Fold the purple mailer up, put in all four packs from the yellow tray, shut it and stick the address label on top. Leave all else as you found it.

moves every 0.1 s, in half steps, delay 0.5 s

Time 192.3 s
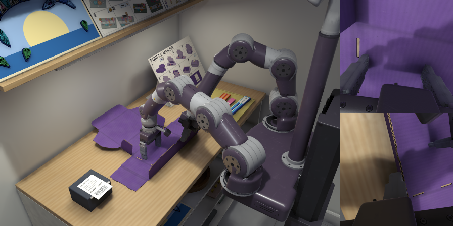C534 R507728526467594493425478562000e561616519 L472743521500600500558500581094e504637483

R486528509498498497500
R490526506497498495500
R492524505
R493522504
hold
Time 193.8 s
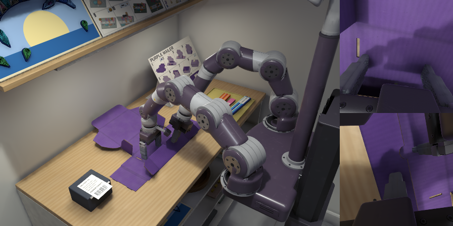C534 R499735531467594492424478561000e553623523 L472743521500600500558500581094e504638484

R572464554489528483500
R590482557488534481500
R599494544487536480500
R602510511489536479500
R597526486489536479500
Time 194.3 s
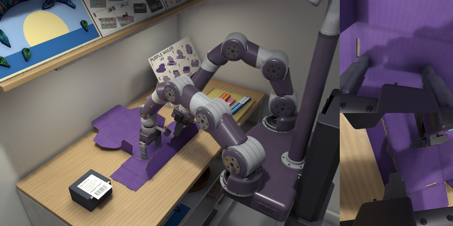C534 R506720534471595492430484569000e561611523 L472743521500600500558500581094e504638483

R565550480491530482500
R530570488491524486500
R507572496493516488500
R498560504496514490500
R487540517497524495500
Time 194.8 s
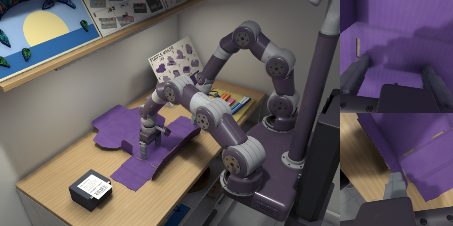C534 R528719541482598489450500587000e570605528 L472743521500600500558500581094e504638483

R479522530497536495500
R475508542496542493500
R472502549496542493500
R464500544497542495500
R454500536497544495500
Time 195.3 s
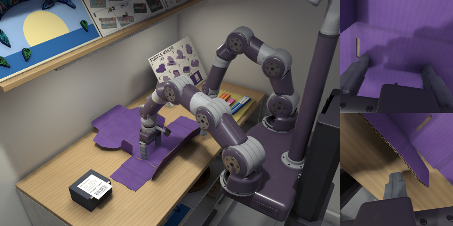C534 R534735541490598486471511595000e562615534 L472743521500600500558500581094e504637483

R447500524497544495500
R442500513494544494500
R441500497494542494500
R441500485497542495500
R447500472497544495500
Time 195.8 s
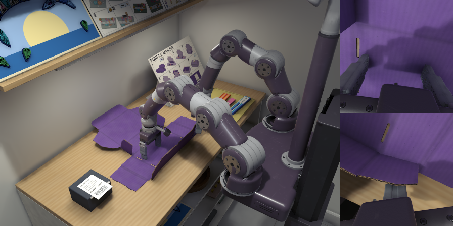C534 R526736551490598486510515598000e558619540 L472743521500600500558500581094e504637483

R457500461495542496500
R470502453496526498500
R480502446
R494500445
R502500451 L499520498
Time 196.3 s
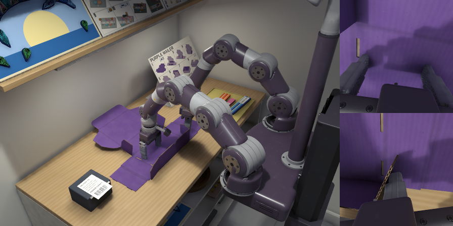C534 R513736551490599486544517588000e551623538 L472743521500600500558500581094e504637483

R501500476 L493498500
R496500505 L487468501501502502460
R496500535 L478430507504502502460
R505498556 L473406505505500504460
R521496563 L447412503506500510460
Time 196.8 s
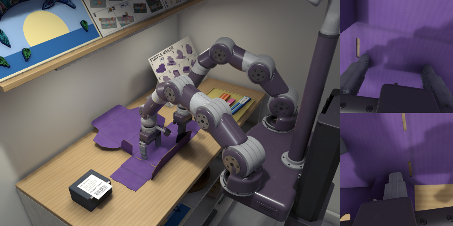C534 R508736538490599486557517580000e548622530 L472743521500600500558500581094e504637483

R531494556 L416426501511500517460
R520476542 L395446502516500521486
R500450526503498501500 L387464508517500523500
R486428519503478505500 L387484519516500525500
R479422511505456511500 L395504533515500524500
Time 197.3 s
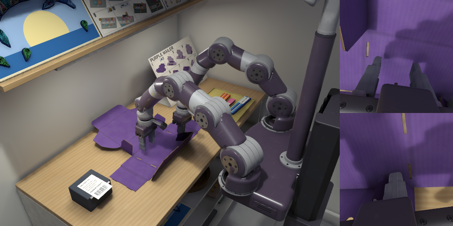C534 R509736546490598485557518580000e550623536 L464727523497600503559500581013e505629479

R465436494505440516500 L422534533512500519500
R453460471506432517540 L449558525509500514500
R445482454506430517540 L477564512
R446492449506432517540 L494554502505500504500
R452496450506432520540 L503532498
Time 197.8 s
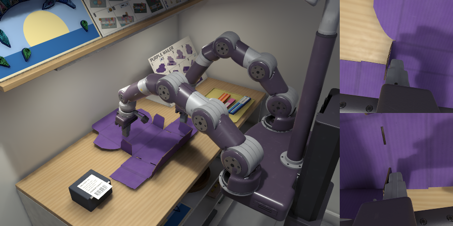C534 R509725554488598486548518586000e556616537 L439719526480597515559500581000e497635476

R455498448506432520540 L505512497501500502500
R458506449505432518516 L504500500
R458516449505432518500
R465536449506432520500
R472554449505436518500
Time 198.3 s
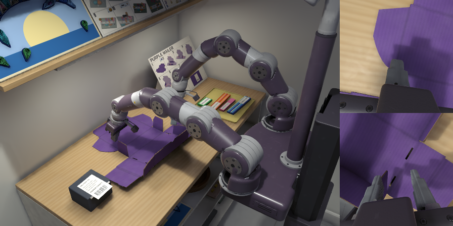C534 R496718545483597482488516598063e552616531 L429732530473594520559500581000e493647478

R477564453504454514500
R482562460501474509500
R487556468500490504500
R491548478
R493536485
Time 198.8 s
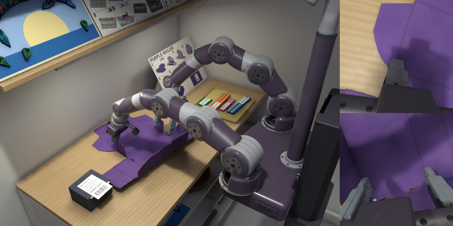C534 R486723532480595475431505572094e545624528 L429733530472594520559500581000e493647478

R497526492
R501516497501500502500
R502510499
R502508499
R502512499
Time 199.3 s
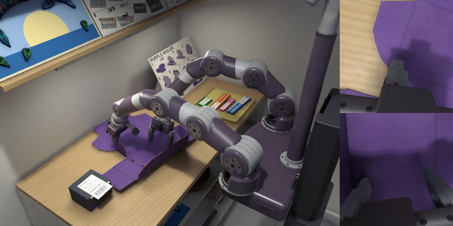C534 R481738523481594472419501558094e539635525 L429733530472594520559500581000e493647478

hold
L500500500
hold
hold
hold
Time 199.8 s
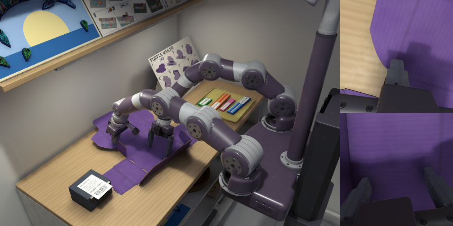C534 R481741523480594472419500558094e538637525 L430733530472594520559500581000e493647478

hold
R502496496 L499496498500504500500
R500480493501504502500 L497494495500508500500
R489474479499512503500 L497492492500512500500
R480480465499518503500 L499490491500514500500
R480496461500518500500 L499492491500514500500
R484506470500516500500 L497492492500512500500
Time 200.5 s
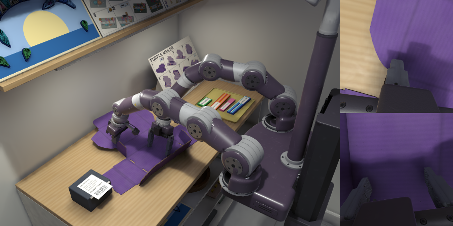C534 R481741523481594472419500558094e538637525 L429733530472594520559500581000e493648478

R489514483 L498494494500508500500
R496514493 L500494496
R502512499
R504508500
R504508500
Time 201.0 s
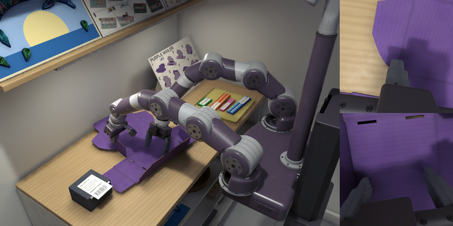C534 R476738515477594475427500569094e537634520 L428731528475594524568500573000e491646476

R504510500
R503512501
hold
hold
L500500500
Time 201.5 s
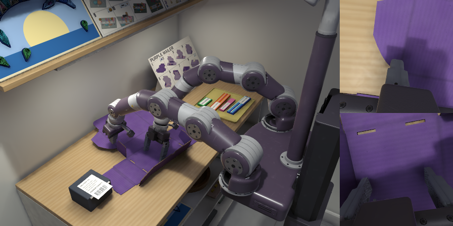C534 R476741514476594475428500570094e536637519 L428731528476594524569500572000e491646475

hold
hold
hold
hold
L501500502
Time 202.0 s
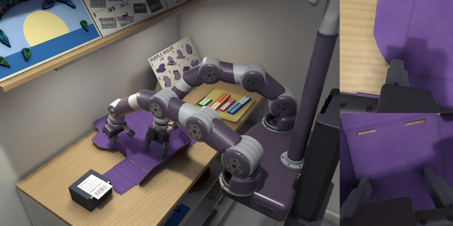C534 R476741514476594475428500570094e536637519 L428731528476594524569500572000e491646475

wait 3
R504516500 L511498491
R504520500 L520498480
L524494475
L521490477500502500500
L524484478
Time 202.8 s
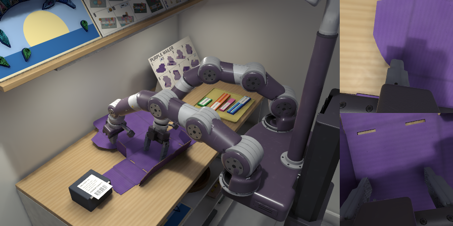C534 R476741514476594475428500570094e536637519 L428731528476594524569500572000e491647475

L526482474
L530482472
L534484467
L539490464
L540496463
